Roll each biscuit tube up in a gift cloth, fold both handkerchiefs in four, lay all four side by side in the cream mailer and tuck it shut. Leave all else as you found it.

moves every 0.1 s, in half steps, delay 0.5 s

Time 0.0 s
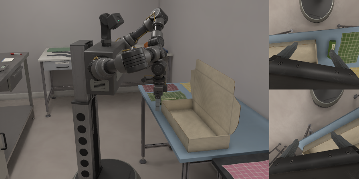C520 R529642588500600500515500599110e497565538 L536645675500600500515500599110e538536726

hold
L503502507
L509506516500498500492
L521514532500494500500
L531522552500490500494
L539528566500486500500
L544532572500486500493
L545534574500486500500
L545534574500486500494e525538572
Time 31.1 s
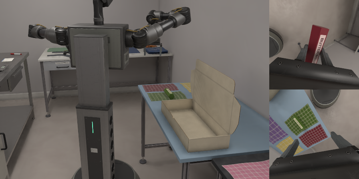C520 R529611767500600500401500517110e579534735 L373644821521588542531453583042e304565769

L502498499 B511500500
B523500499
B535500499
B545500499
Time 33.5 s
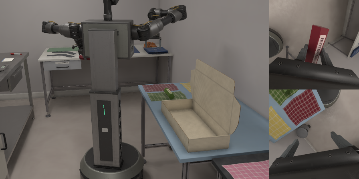C520 R537611837500600500401500516110e587534807 L381644891521588542531453583042e312565837

B500500434
L503500501 B500500428
B500500424
R501500497 B500500422
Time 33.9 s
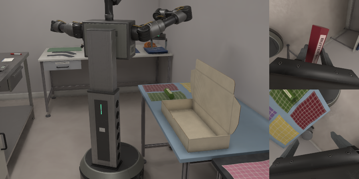C520 R549611824500600500405500530110e594534788 L403644899527588539542453578042e325565854

R500500496 B500500420
B500500419
B500500419
B500500420
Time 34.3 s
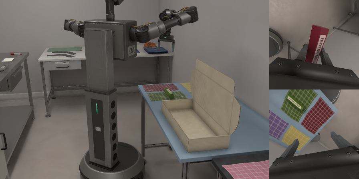C520 R562611801500600500413500549110e598534757 L435645905534588532558453567042e348565876

B500500420
B500499421
B500499426
B500499430
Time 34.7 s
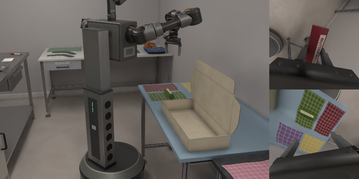C520 R571611770500600500428500569110e596534719 L474644903541588523572453551042e383565897

B499499433
B499499438
R498498501 B500499444
B500499450
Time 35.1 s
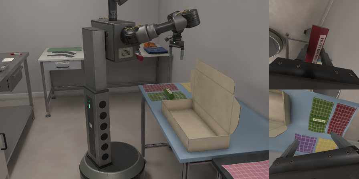C520 R573611739500600500446500584110e584534684 L510644891545588512583453532042e421565908

R501500502 B500499458
B500499465
L496500502 B500499473
B500499481
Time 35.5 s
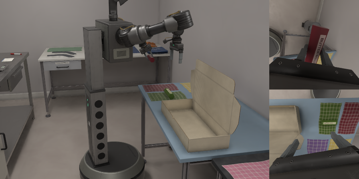C520 R568611714500600500464500593110e568534657 L537644876547588503587453515042e453565909

R499500503 B500499490
L499498503
hold
R501498502
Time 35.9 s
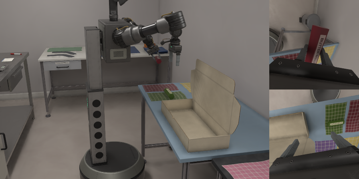C520 R563611700500600500476500597110e555534642 L552644864547588498588453504042e475565907

hold
hold
hold
R502506506500496500500 L499502494 B500500500
